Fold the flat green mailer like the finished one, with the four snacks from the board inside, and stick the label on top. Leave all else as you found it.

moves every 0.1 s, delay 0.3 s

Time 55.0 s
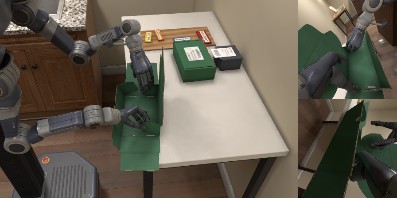C546 R497737443575563479530496595000t510540624i523551625m505553624r488554622l473550610e380724416 L492714489505600497465504594095t515508624i521398626m504398626r487398621l472398604e422707529

L495497564494506494500e492495532
L496506565492504494500e486494540
L497514564489501495500e485495535
L498519561488499496500
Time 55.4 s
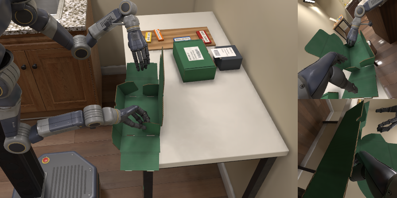C546 R497737443575563479530496595000t510540624i523551625m505553624r488554622l473550610e380724416 L489707517514599490478513597095t515508624i521398626m504398626r487398621l472398604e420706540

L499517548490499497500
L499512533494500498500
L499506516497500499500
Rt509534482i496481490r500496499 L499501504
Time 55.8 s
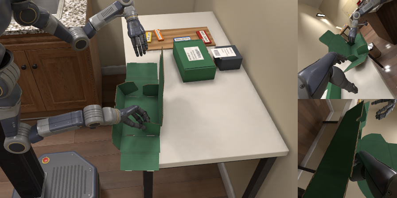C546 R497737443575563479530496595000t511540624i523551625m505553624r488554622l473550610e380724416 L488712545521594474483530594095t515508624i521398626m504398626r487398621l472398604e415703554

hold
hold
hold
hold
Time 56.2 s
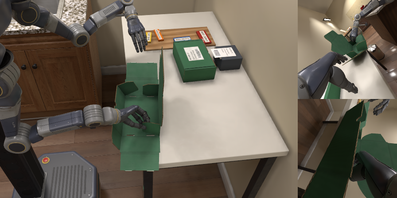C546 R497737443575563479530496595000t511540624i523552626m505553624r488554622l473550610e380724416 L488716554523592467483537591095t515508624i521398626m504398626r487398621l472398604e414701558

hold
L500499498
hold
hold
hold
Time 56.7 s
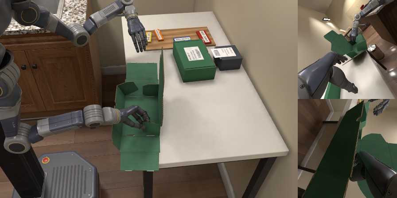C546 R497737443575563479530496595000t510541624i522552625m505553624r487554622l473550610e380724416 L488716554523592468483536592095t515508624i521398626m504398626r487398621l472398604e414701558

L499509497
L499520496
L499530496
L499533494
L499523487
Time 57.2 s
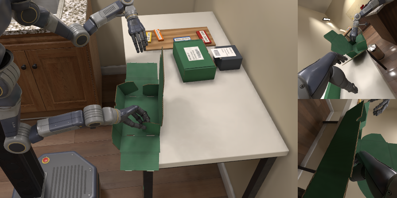C546 R497737443575563479530496595000t510541624i522552625m505553624r487554622l473550610e380724416 L488717553523592468483536592095t515508624i521398626m504398626r487398621l472398604e414702557

R499504500 L499509480
R499501499 L499493475
R500497499 L499483473
R502492499 L499481473
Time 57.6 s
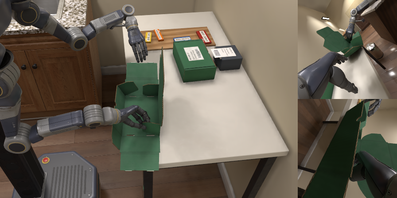C546 R497737443575563479530496595000t510541624i522552625m505553624r487554622l473550610e380724416 L488730550523592468483536592095t515508624i521398626m504398626r487398621l472398604e412705554

R504488500t510533483i497481491r501494497 L498484472498501500500
R503491500 L498488472497501500500
L499491471498500499500
L499492470498500499500m501500500
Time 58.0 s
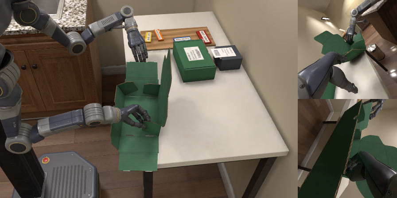C546 R498735443574564479530497595000t511541624i522552625m505553624r487555623l473550610e382724416 L488724539524592468483536592094t515508624i521398626m503399626r487398621l472398604e411709549

R499501500 L498491471498500500500
R496510499 L497492472500498501500m501499499
R494519499t508532483m500491495 L495493471501496502500
R495517498 L491494471502493504500
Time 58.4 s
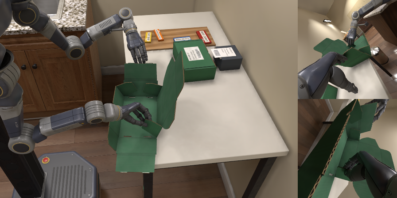C546 R499733443573565479530497595000t512541624i523552626m505554625r487555622l473550610e384724416 L488720527525590464484540590095t515508624i521398626m504398626r487398621l472398604e409711544

Ri496479490r501496499 L490496473502490506500
L491498478501489507500m499501501
L493499484500491507500
L496499492500495504500i500498499
